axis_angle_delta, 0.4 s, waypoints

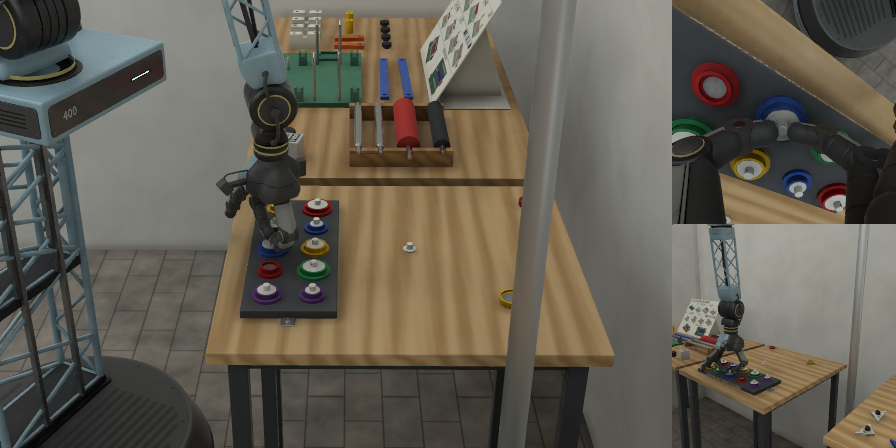R 506 54 36, -5 4 -100, -82 56 6, 8, tips 0 -18 158, 30 115 164, 0 13 161, -30 116 164. Camera 1299 -1281 934, -39 78 -49, 90 44 0

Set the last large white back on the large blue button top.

position: 0.1 -0.1 0.4; gripper: 1.5; thumb: 0.0 -0.5 0.0; index: 0.0 0.0 -0.1; middle: 0.0 0.4 0.0; ring: 0.0 0.0 0.0
